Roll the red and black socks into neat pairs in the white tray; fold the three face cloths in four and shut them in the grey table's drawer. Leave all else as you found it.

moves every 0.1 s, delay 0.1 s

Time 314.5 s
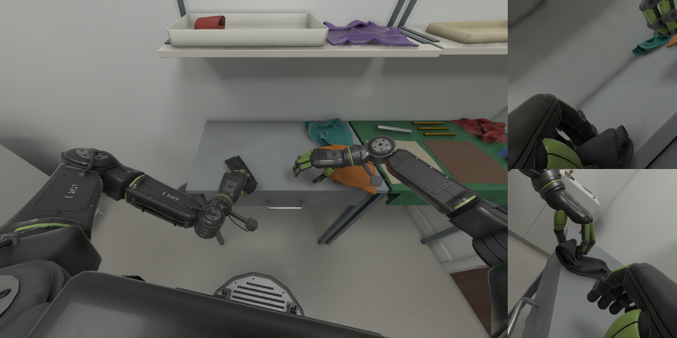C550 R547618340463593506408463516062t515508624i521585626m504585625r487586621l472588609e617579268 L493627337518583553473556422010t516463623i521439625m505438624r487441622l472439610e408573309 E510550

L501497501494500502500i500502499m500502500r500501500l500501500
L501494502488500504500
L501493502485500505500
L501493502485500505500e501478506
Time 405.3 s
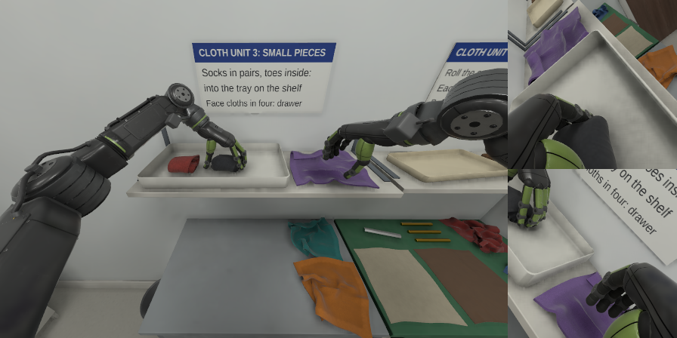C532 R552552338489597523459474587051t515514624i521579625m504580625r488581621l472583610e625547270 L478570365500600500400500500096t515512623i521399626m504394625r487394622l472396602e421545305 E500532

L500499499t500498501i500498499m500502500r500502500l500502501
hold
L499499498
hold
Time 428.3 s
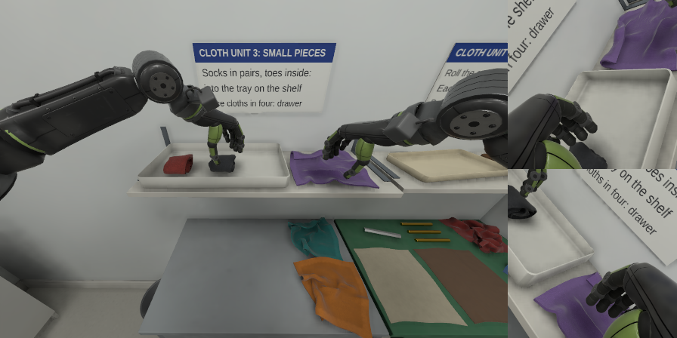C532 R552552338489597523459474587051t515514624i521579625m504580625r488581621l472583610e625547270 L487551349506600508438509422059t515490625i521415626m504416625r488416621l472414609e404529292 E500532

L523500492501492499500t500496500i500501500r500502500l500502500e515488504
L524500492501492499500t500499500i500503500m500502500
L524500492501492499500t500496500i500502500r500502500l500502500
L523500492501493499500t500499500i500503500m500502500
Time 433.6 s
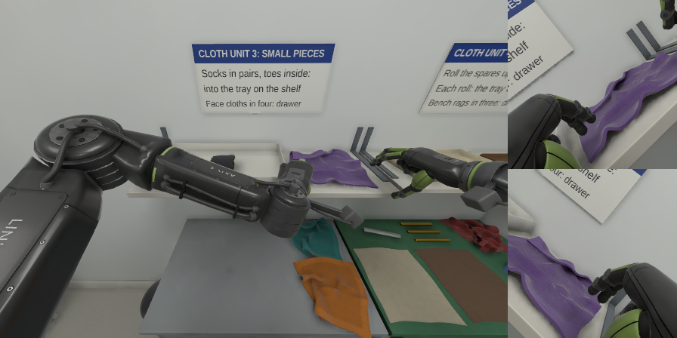C532 R588566340483583553474444579076t515502625i524594626m506592626r490540566l479539559e635556229 L534573342521581555472559424076t515497625i524402626m506409625r490460566l479461560e442528305 E500532

R498520500503500501500 Lt500488500i500511500m500506500r500500497l500500497
R498518500502500500500t500501500i500501500m500499500 Lt500502500i500502499m500499500r500500499l500500499
R497509499501500500500t500499500i500501500 Lr500500501l500500501
Rt500503500i500500499m500498500 Lr500500503
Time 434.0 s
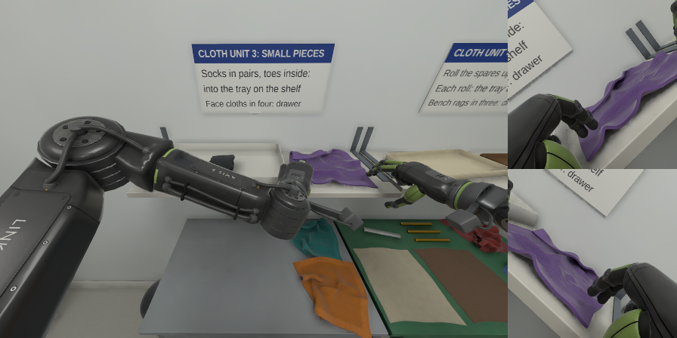C532 R588574341482581556475441577075t515502625i524593626m506591626r490540566l479539559e635556227 L534573342520581555472559424069t515494625i523410625m506410625r490460564l479461558e442528305 E500532

Rt500510500i500495500m500495499r500501498l500500498
Rt500517500i500492500m500492499r500500497l500500497
R499499499t500497500i500499500m500502500r500500501l500500501 Lr500499501
Ri500502500l500500502
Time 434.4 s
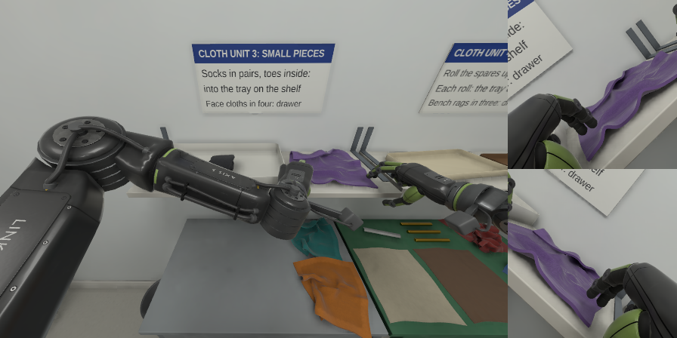C532 R588573341482581556475441577058t515513625i523587626m506586625r490540564l479539557e635556227 L534573342520581555472559424074t515498625i523409625m506409625r490460567l479461559e442528305 E500532

Rl500500502 L498498499
Rt500496499 L497498500
hold
hold
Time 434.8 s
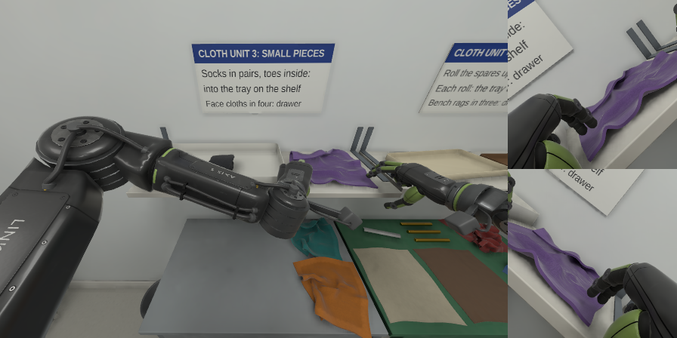C532 R588574341482581556475441577073t515503624i524591626m506591625r490540566l479539559e635556227 L534573343520581555472559424074t515498625i523409625m506409625r490459567l479461559e442528305 E500532

hold
R498501500 L498502499r500500499
R498503500 L498504500
R498505501 L498506501
R498506502 L498507501
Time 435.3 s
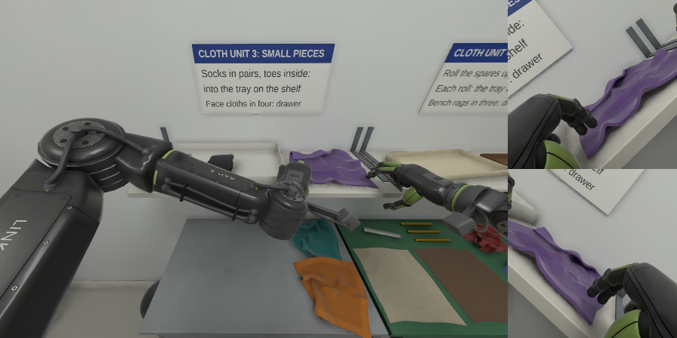C532 R588575341482581556475441577073t515503624i524591626m506591625r490540566l479539559e635556227 L533575343520581555472559424074t515498625i523409625m506409625r490459566l479461559e442529306 E500532

R498507502 L497509501r500501500
R498507502 L497512501
R498506502 L497514502
R498505503 L497515503r500500499e501506502
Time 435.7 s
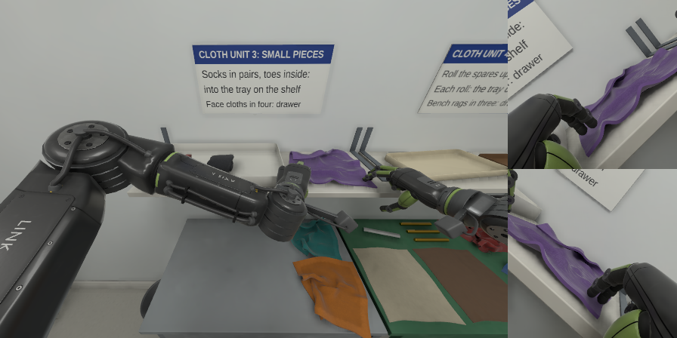C531 R587578343482581556475441577073t515503624i524591626m506591625r490540566l479539559e635556230 L533575344519580557471560426074t515498625i523409625m506409625r490460567l479460561e442530307 E500532

hold
L497514504
Ll501501498
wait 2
Ri500500499
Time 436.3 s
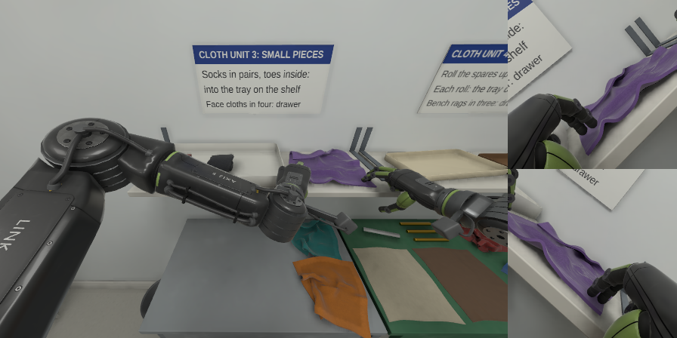C531 R587579343482581556475441577074t515503624i524591625m506591625r490540566l479539559e635556230 L533575344518580558470560426074t515498625i523409625m506409625r490460566l479460560e442529307 E500532

R498501503
R497502505 Ll500502498
R497502506
hold
R498501504i500499501m500499500 Ll500501497
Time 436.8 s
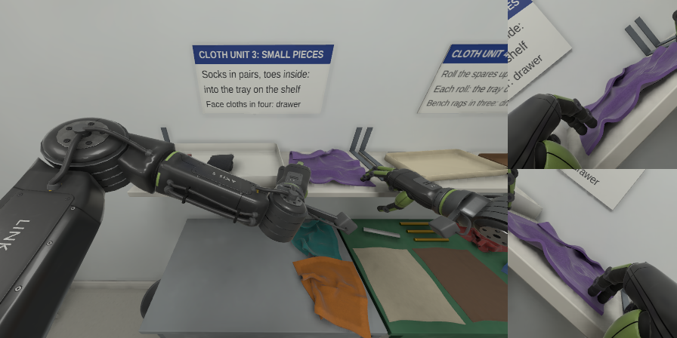C531 R587579344482581556475441577074t515503624i524592625m506592625r490540566l479539559e635556231 L533575344518580558470560426074t515498625i523409625m506409625r490460566l479461560e442529307 E500532

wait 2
Ll501501498
L498512503
L498509502
L499505502
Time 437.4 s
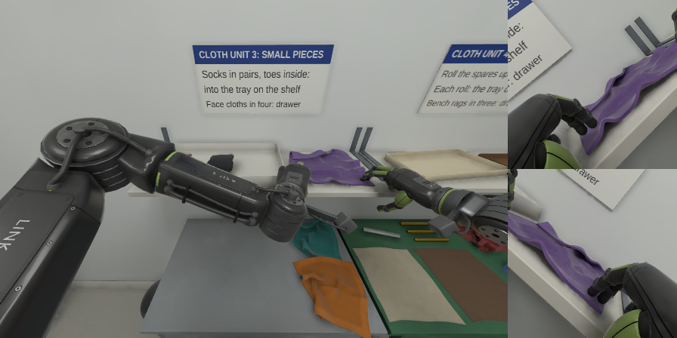C531 R587579344482581556475441577074t515503624i524592625m506592625r490540566l479539559e635556231 L533575344518580557470560426074t515498625i523409625m506409625r490460566l479461559e442529307 E500532

L499500501
Ri501498500m500498500 L500496500
L500493499
L500492498
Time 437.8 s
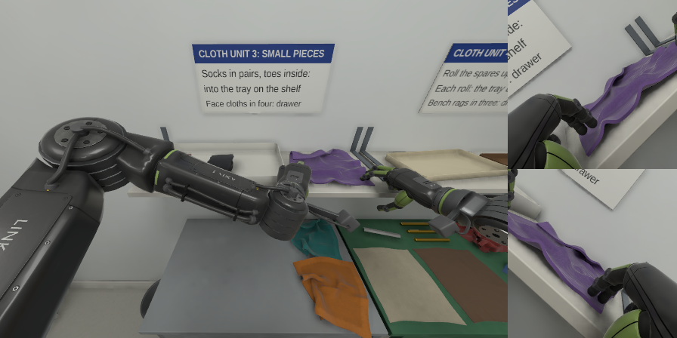C532 R587579344482581556475441577074t515503624i524592625m506592625r490540566l479539559e635556230 L533574343519581555471559424074t515498625i523409625m506409625r490460566l479462558e442529306 E500532

Ri500498500 L500494497r500500501l500499501
L500497498500500499500
hold
L499499499l500500501
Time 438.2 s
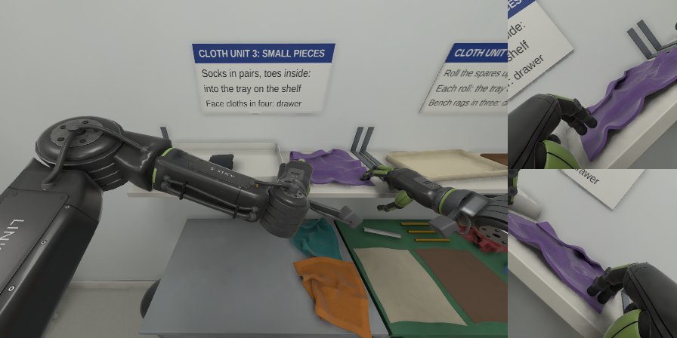C532 R587579344482581556475441577074t515503624i524592625m506591625r490540566l479539559e635556230 L534573343521581555472559424074t515498625i523409625m506409625r490460566l479461559e442528305 E500532

L500499499500497500500
Ri499497501 L502500498501491500500
L504501497502486499500e531499499
L505502498502485499500e532502499
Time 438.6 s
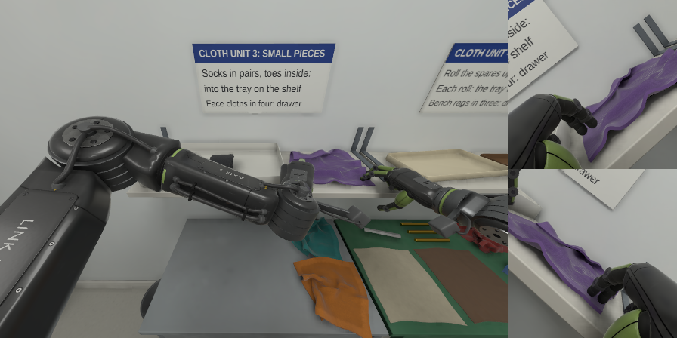C532 R587579344482581556475441577074t515503624i524592626m506591625r490540566l479539559e635556230 L535573343515580558482560422074t515498625i523409625m506409625r490460567l479461560e449528305 E500532

L503502499502488500500e524511502
Rm499498501 L501503499502491500500
L500503499501494500500e512512503
L499503499e507512503
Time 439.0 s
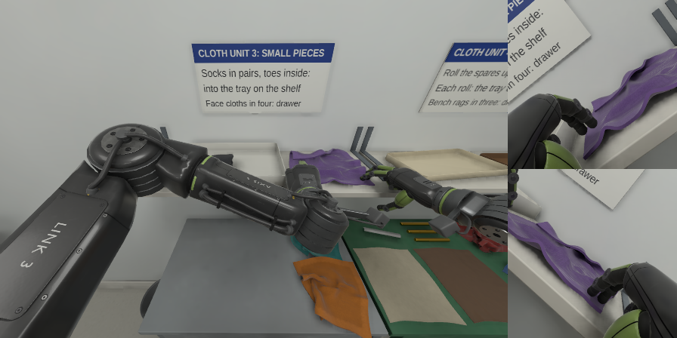C532 R587579344482580557475441577074t515503624i524592626m506591626r490540566l479539559e635556230 L536574343506579561493562422074t515498625i523409625m506409625r490460567l479461560e457532306 E500532

Ri500497500m500498500 L499504499500499500500e504512503
L499504499500499500500e503512503
L499503500e502513503
Ri500497500 L499504500e501513503
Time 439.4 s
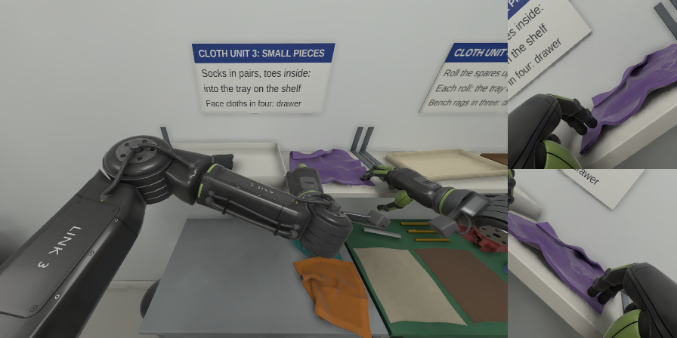C532 R587579344482580557475441576074t515503624i524591626m506591626r490540566l479539559e635556230 L536576343505579561494562421074t515498625i523409625m506409625r490460567l479461560e457537308 E500532

L498505500e500512503
L498505500e500512503
Ri500497500 L498505500e501510502
Rm501498500 Le501506501
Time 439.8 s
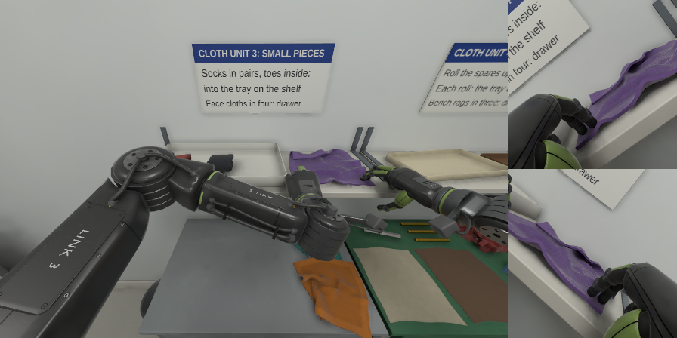C532 R587579344482580557475441577074t515503624i524591625m506591626r490540566l479539559e635556230 L535578343505579562494562422075t515498625i523408625m506408625r490460567l479461560e457542309 E500532

hold
hold
R498502499 Li500502501
L498501499m500502501e501508501
R499503499 Le501512502
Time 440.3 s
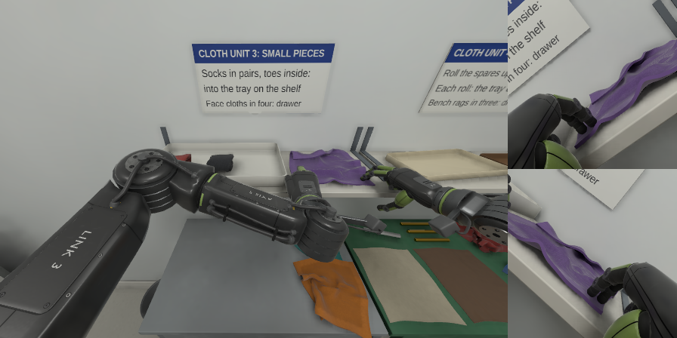C532 R587579344482580557475441576074t515503624i524591625m507591625r490540566l479539559e635556230 L535578343505578562494562422075t515498625i523407625m506407625r490460567l479461560e456544309 E500532

L499501499e500512502
R499503498 L499501498i500503501m500503500e500512502
R499502497 Le502509501
R499502496 L498501496i500504500m500504500e501509501
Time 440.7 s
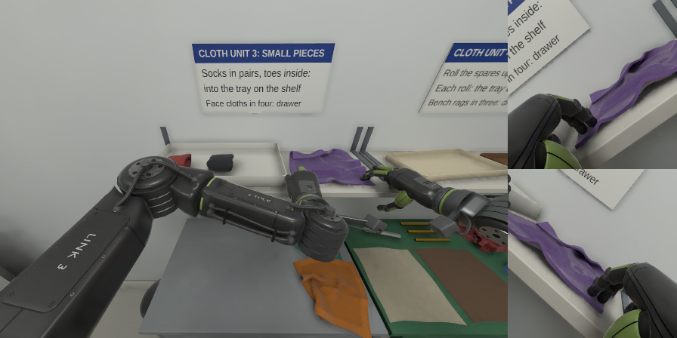C532 R587579343482580557475440576074t515503624i524592625m507592625r490540566l479539559e635556229 L535578343505578562494562422076t515498625i524407626m506407626r490460567l479461560e456548310 E500532

R499502495m499497499 L498501495499501500500i500504500e499509501
R499502494 L498501494499502500500m500504500e498507501
R499502494i500495501m499496500 L498501493i500504500e500502500
R499502493499501500500 L498501492500502500500e500501500
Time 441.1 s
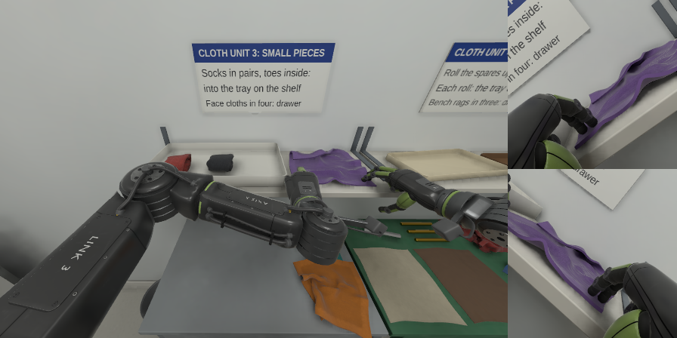C532 R587579342482580557475440576074t515503624i524592625m506592625r490540566l479539559e635556227 L535578341506578562493562422075t515498625i524408626m507408626r490460567l479461560e455550310 E500532

R499502492 L499501492500503501500i500504500e499500500
R499502491 L498501491499504501500m500504499
R500502491 L498501490499504500500
R500502490499501499500i499494500m500496500 L498501489499504500500e497497500
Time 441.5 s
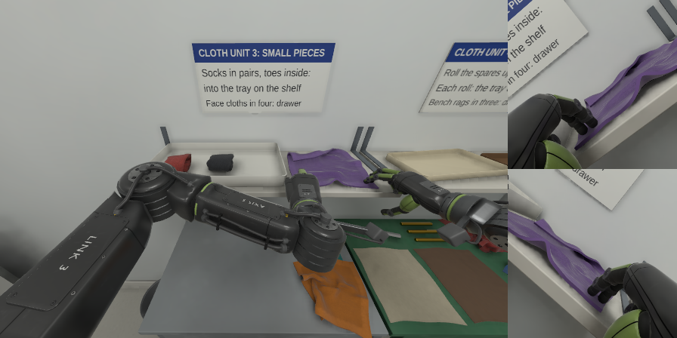C532 R588579339482580557476440576075t515503624i524592625m506592625r490540566l479539559e635555224 L535578338508578562489562423074t515498625i524409625m507409625r490460567l479461560e453550311 E500532

R500502490m501495500 L498501489499504500500m499503500e496494500
R500502489499501500500 L497501488499504500500m499502500e495493500
R500502488499501500500e499502488 L497502487499505500500
R500502487i500494501 L497502487499505501500
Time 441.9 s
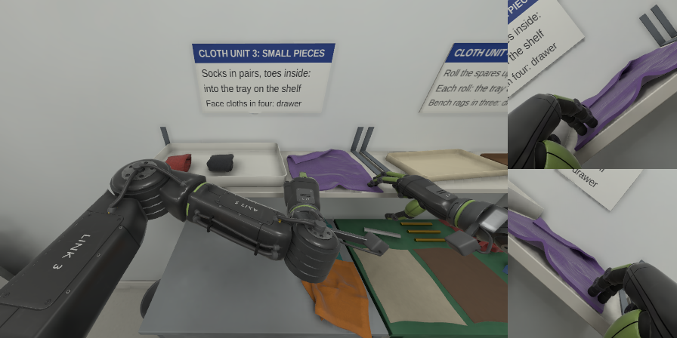C532 R588579335483580557477440577074t515503624i523591625m507592625r490540566l479539559e634555220 L534578334512578561485562423073t515498625i524409625m506410625r490460567l479461560e451548310 E500532

R499502488498501499500 L497501487499505501500
R499503492 L498501491m500502501
hold
R499503498499500500500m499496500
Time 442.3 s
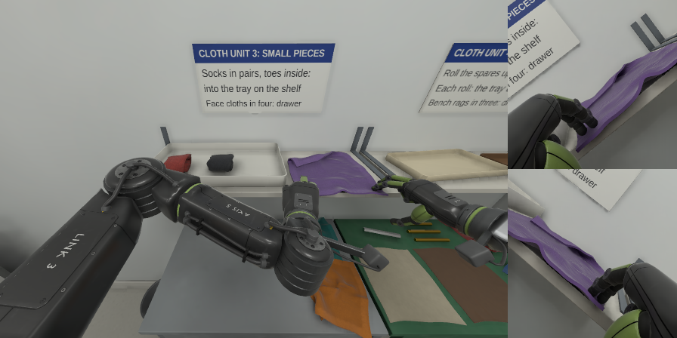C532 R588579332484580557478440577074t515503624i523592626m507591625r490540566l479539559e634555217 L534578330515578560481562424074t515498625i524409625m506409625r490460567l479461560e450548311 E500532

Lm501502500
Ri501493500 Li499502500
hold
R499500500
R499496500
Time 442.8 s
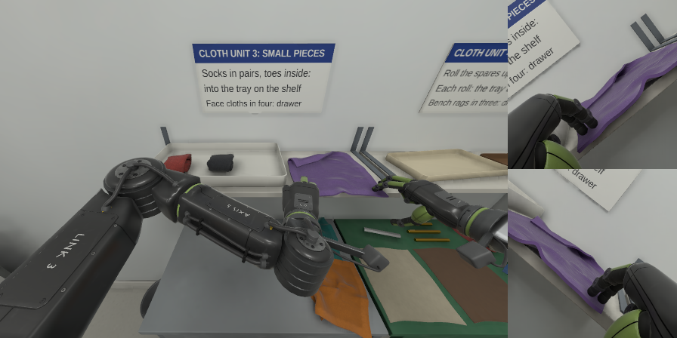C532 R588579332483580558478440577073t515503624i524590625m506591625r490540566l479539559e634555217 L534578330515578560481562424073t515498625i523410625m507409625r490460567l479461560e450548311 E500532

R499493502m500496501 Li500501500
R498492503
R498494505i499501500m500501500 Li500501501
R497497508i499505500m500504499
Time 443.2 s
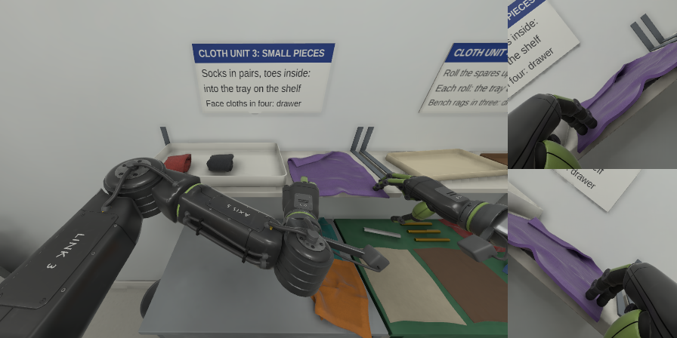C532 R588577333484581556478441578069t515503624i524585625m506587626r490540566l479539559e634555219 L533578330515578560481562424073t515498625i523410625m507409625r490460567l479461560e450548311 E500532

R497499510
R497499509i500504500 Li501501500m500501500
R497500506m500501500
R498502503
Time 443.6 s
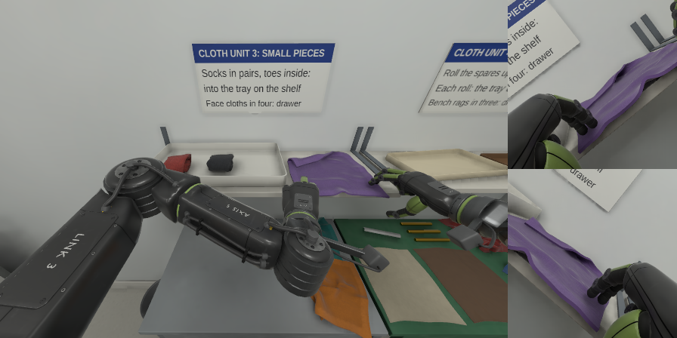C532 R587577337484581556478441578073t515503624i523591626m506591625r490540566l479539559e634556223 L533578330515578560481562424074t515498625i524409626m507409625r490460567l479461560e450548311 E500532

R499504500
R499505499
R499505498 Lm499501501
R498505499
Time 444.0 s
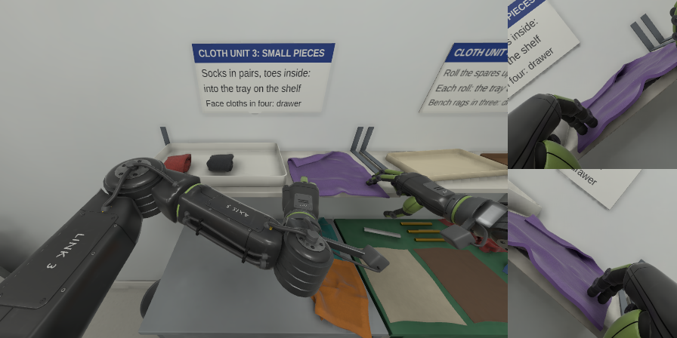C532 R587578338484581557478441578074t515503624i524592625m506592625r490540566l479539559e634556223 L533578330515578560481562424074t515498625i524409626m507409625r490460567l479461560e450548311 E500532

R499504499
R499504499
R499503499i500497500 Lm500502500
R498503498i500496500m500497501 Li499502500
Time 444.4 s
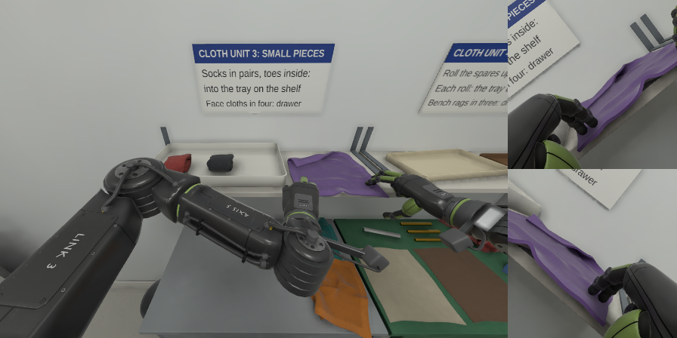C532 R588579337484580557478440577076t515503624i524594625m506594625r490540566l479539559e634556223 L534578330515578560481562424074t515498625i524409626m506408626r490460567l479461560e450548311 E500532

R499503497i500495500m500496501
R499502496i500494501m500495501
R499502496 Li500501500m500501500
R499503495i500493501m501493500
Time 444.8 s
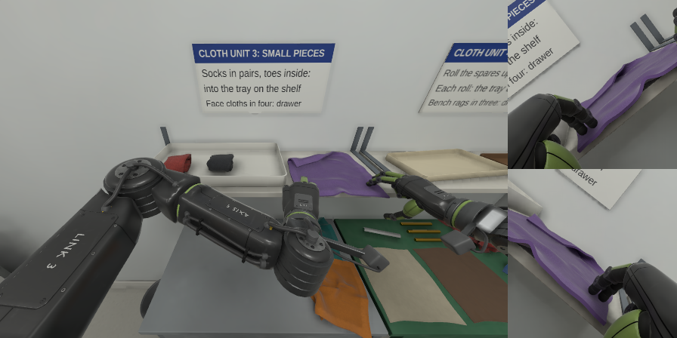C532 R588579336484580558478440577076t515502624i524594625m506594626r490540566l479539559e634556222 L534578330515578560481562424074t515498625i523409625m506409626r490460567l479461560e450548311 E500532

R500503494 Lm500501499
R500503494i500493501m500493500
R500503493i500493501m500493500
R500503493i500492501 Lm500502500
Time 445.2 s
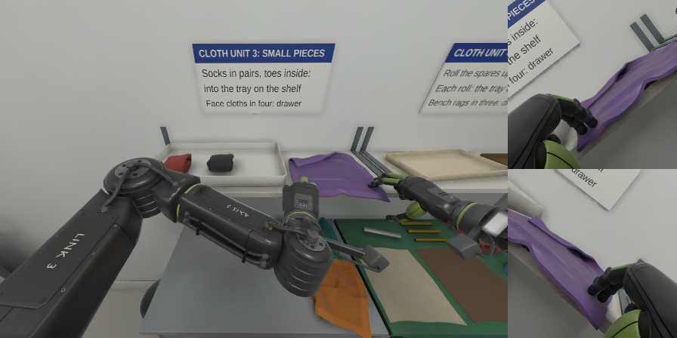C532 R588579335483580558478440577076t515502624i524593625m507593625r490540566l479539559e634555219 L534578330515578560481562424074t515498625i524409625m506408625r490460567l479461560e450548311 E500532

R500503492m500493500
R501504492
R501504493m499493499
R500504495i499492500
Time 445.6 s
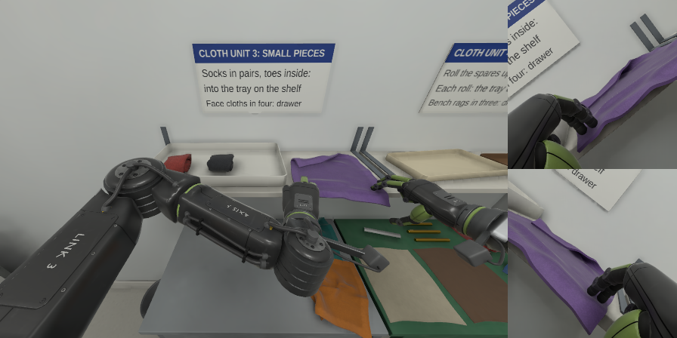C532 R589579332483580558478440577075t515502624i524592625m507592625r490540566l479539559e633554216 L534578330515579560481562424074t515498625i524409625m506408625r490460567l479461560e450548311 E500532

hold
Lm500502501
R499504499m500494500
Ri500492501m500495501
hold
Lt500498500i500502500m500503500
R497502501499501500500 L500499502500500500500t500497500i500503500r500500499
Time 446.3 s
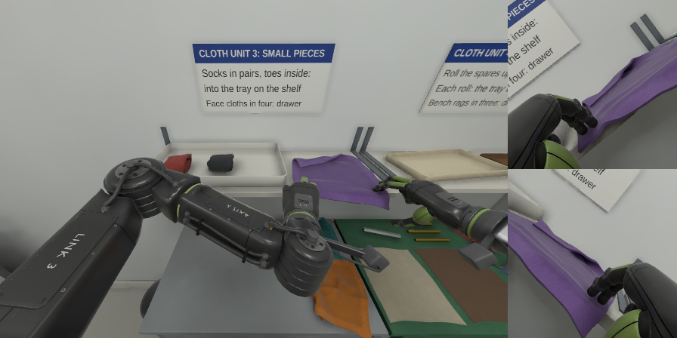C532 R589579331483580558478440577073t515502624i524591625m506590625r490540566l479539559e633554216 L534578330515578560481562424074t515498625i524409625m506409626r490460567l479461560e450548311 E500532

R494499502500500500500 L501496505501501500500t500498500i500504500
R492499504501500500500i499493500m500497500 L501496507502501499500t500498500i500502500m500501500
R491500505502500501500 L500496507t500493500i500504500m500504499r500499498l500499498
R491501506503500501500i500498500m500501500 L500497505501500500500t500496500m500504500r500499500l500499500
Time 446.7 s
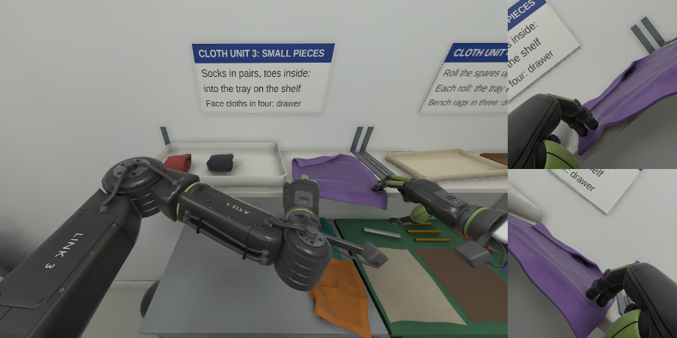C532 R587578333483578560479438575069t515502624i523586626m506587625r490540566l479539559e633556218 L534577333516577562481564425069t515495625i524412625m506411625r490460566l479461560e449547311 E500532

R491501506503500500500t500501500m500501500 L500497504502500500500i500503500m500503500
R492500507503500500500 L501498504t500499499i500503500m500503500r500500501l500500501
R495499508502500501500t500502500m500498500 L501498504501500499500t500497500m500501500
R497498508502500501500t500503500i500500499m500499500 L500497504501500499500i500504500m500503500
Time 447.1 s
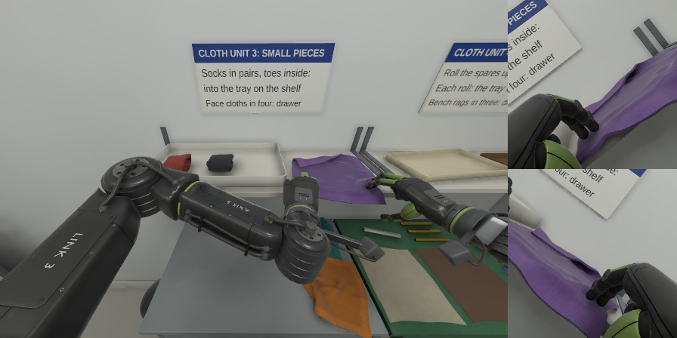C532 R584578336482575563479434572068t515503624i523586626m506588625r490540566l479539559e634558222 L535576335516576563481565426060t516491624i524416625m506416625r490459566l478461559e449547311 E500532

R497497506t500505500i500499500m500498500 L499497505t500497500i500502500
R497496503t500506501i500498500m500498500r500500499 L499497506501500500500t500493500i500504500m500504500r500500498l501500499
R498496501t500504500m500497500r499500500 L498496507502500500500t499496500i500505500m500505500r500501500l501500500e501496499
R500496499t500504500i500498500m500498500 L498496506t499496500m500505500r500500501
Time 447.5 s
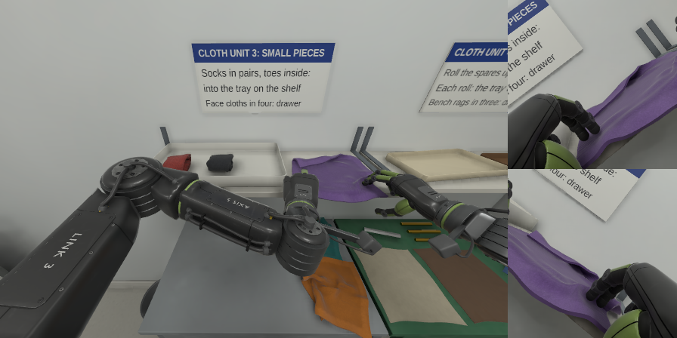C532 R583577338482574564480433572061t515509625i523584626m506585625r490540566l479539559e634558224 L535576338516575564481566427051t516485624i524420625m506419625r490459565l479461559e448547310 E500532

R500496498i500497500m500497500 L499496504501500499500t500498500i500501500m500501500r500500501
R500496497t500503500i500498500 L499496502t500493499i500503500m500503499r500500499l500500499
R499496497t500503500i500497500m500497500 Lt500496500i500505500m500505500r499500500l500501500
R499496497t500504500 L498496499t500496500
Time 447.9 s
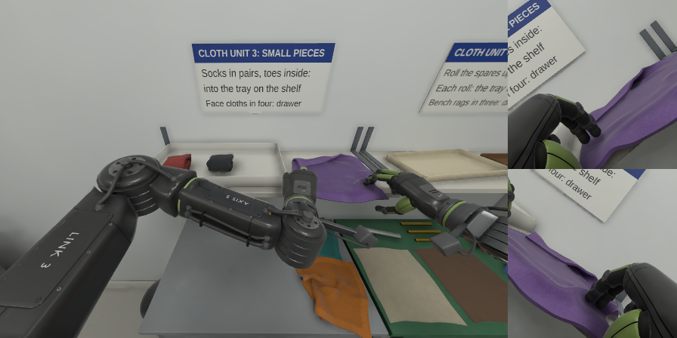C532 R584576338482574564480433572055t515512624i523582626m506582625r490540566l479539559e634558223 L535574340517574565482567428042t515480624i524424625m506423625r490460565l479461559e447546310 E500532

R499496496i500497500m500496500 L498496498500501500500t500497500i500505500m500504500r500500501l500500501
R499496496t500503500m500498500 L498496497t500501500i500501500m501500500
R499497497t500508499i500495499m500495499r500500498l500500498 L498496497500501500500t500496500i500502500m500502500r500500499l500499499
R499497497t500514498i500493499m500493498r501500497l501500497 L498496497500502500500t500498500i500503500m500503500r500499500l501500500
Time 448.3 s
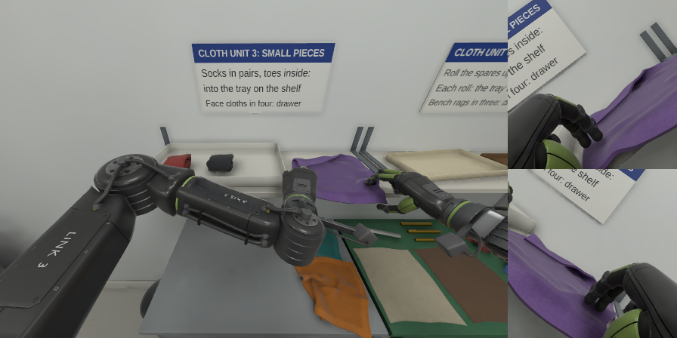C532 R584575337482574564480433572048t516516624i523579626m506579625r490540566l479539559e634558222 L535573339517574565481567428035t515478624i524429625m506427625r490460566l479461560e447545310 E500532

R499497497t499504500i500495500m500495500r501500500l500500501 L499497497t500496500i500505500m500504500r500499500l501500500
R499496496t500497501i500501501m500501501l500500502 L498497497t500496500i500505500m500504500r500500501l500500501
Rt500500501i500499500m500499500r500500501l500500501 L498497497500501500500t500496500i500505500m500504500
R500497497t500501500i500497500m500497500r499500501l500500501 L498498497t500496500i500504500m500504500
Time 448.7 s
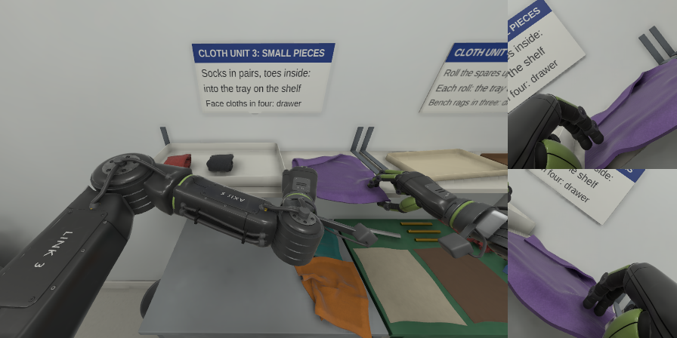C532 R584574336482574564480433572039t515521624i523575625m506575625r491540565l478539559e634557221 L535572339519574564479567429025t515473624i524435625m506432625r490460566l479461560e445545310 E500532

R499497497i500497500m500498500l501500500 L499498497t500496500i500504500m500504500
R499497496t500502500i500498500m500498501 L499498497t500496500i500503500m500504500
R499497496t500503500i500495500m500496500 L498498497t500496500i500504500m500504500
R499497497m500495500 L498498497t500496500m500504500
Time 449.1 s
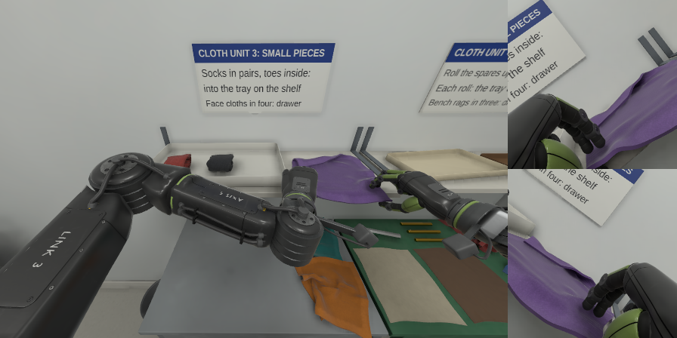C532 R585574335482574564480433572033t515524624i523571625m506572625r490540566l479539560e634557220 L535572338519574564479567429017t515469624i524438625m506436625r490460567l478461560e445545310 E500532

R499497497t500504500i500495500m500495500 L498498497t500496500i500505500m500504500
Ri500495500m500495500 L499498497t500496500i500503500m500504500
R499498497t500503500i500495500m500495500 L499498497t500499500i500501500m500501500
R500497497t500503500i500495500m500495500 L498499496t500494498i499503499m500503499r500500498l501500498
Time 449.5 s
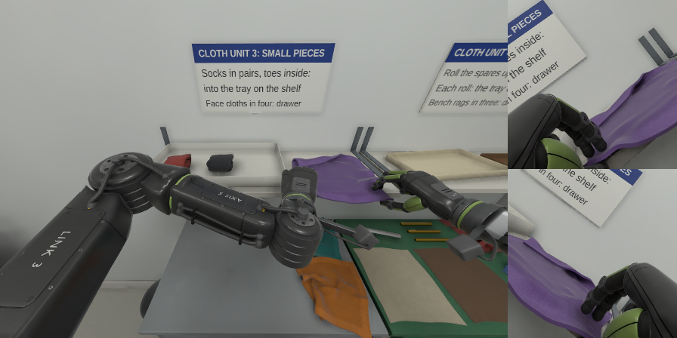C532 R585573334482574564480433572022t515528624i523565625m506565625r490540566l479539560e634557219 L534572337519574564479567429008t516465624i524443625m506441625r490460567l478461560e446545310 E500532

R500497496t500504500i500495500m500495500 L498499496t501489496i499506498m500505498r500500497
Rm500496500 Lt501487495i499507497m500506497l501500497
R498498497t499504500i500496500m500495500 Li499506498r500500497
R499498497t499504500 Lr500500497l501500497
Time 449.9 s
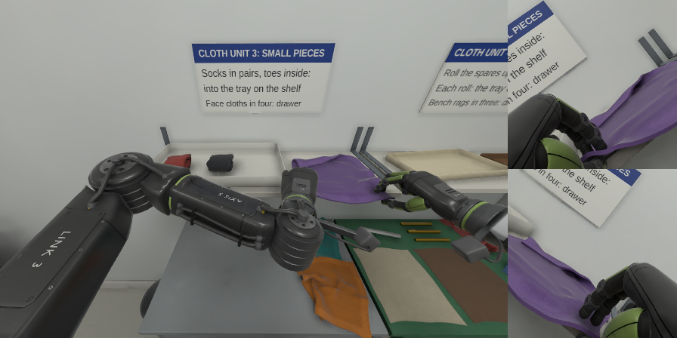C532 R585572334482574564480433572013t516532624i523559625m506560625r490540566l479539560e634557218 L534571336519574564479567429000t516459622i524445625m506445623r490460564l479461557e445545310 E500532

R499498497t500504500i500495500m500495500 Lt500491497r500500497
R499498497t500504500i500495500m500495500 Lr500500497l500500498
R499498497t500504500i500495500m500495500 Lr500500497l500500498
Rt500504500i500494500m500495500 Ll500500498
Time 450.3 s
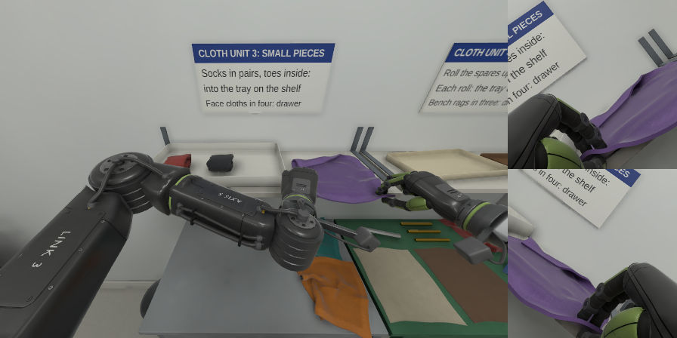C532 R585572333482574564480433572003t515536624i524554626m506554626r490540566l479539560e633556217 L534571337519574564479567429000t516459623i523444625m506445623r490460560l479461555e445545310 E500532

Rt500505500i500494499m500494499 Lr500499497l500499498
Rt500506500i500494499m500493499 Ll500499498
Rt500505498i499497499m500496498
Rt501512496i498494498m499493496r500501499l500500499 Lr500499499l500499499
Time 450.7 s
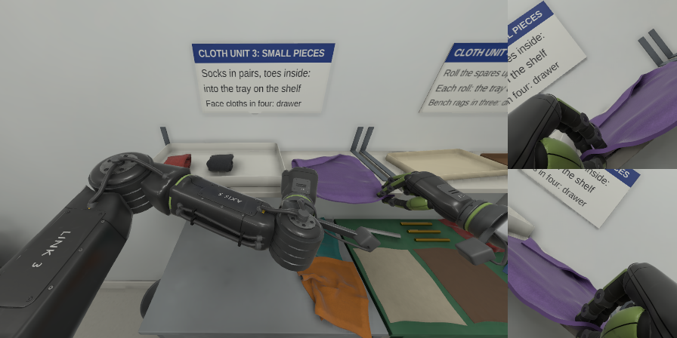C532 R585572333482574564480433572001t515535626i525550626m507552628r490540566l479539560e633556217 L534571337519574564479567429000t516459623i523444625m506445623r490459557l479460552e446545310 E500532

Rt501519494i497492497m499489495r500500497l500500497
Rt502521494i498492497m499489495l501500497 Lr499499499l500499499
Rr500500497 Lr499499499
Rt502520493r500500497l501501497
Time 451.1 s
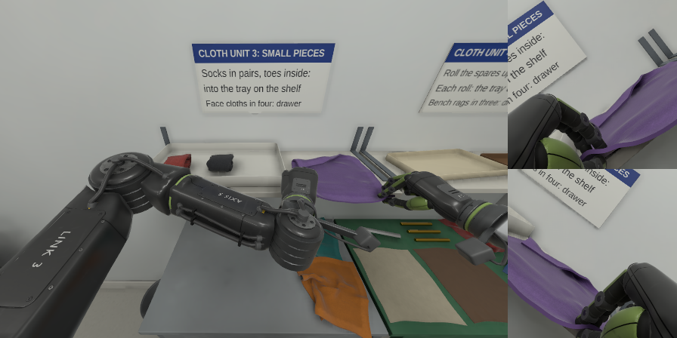C532 R585572333482574564480433572000t515536626i524548625m507552627r490540563l479539557e633556217 L534571337519574564479567429000t516459623i523444625m506445623r490458556l478459551e446545310 E500532

Rt502521493i497492497m498488494 Lr500499499
R499498497r500500497
R499498496r500501497l500500498 Lr500499500
R499498496l500500498
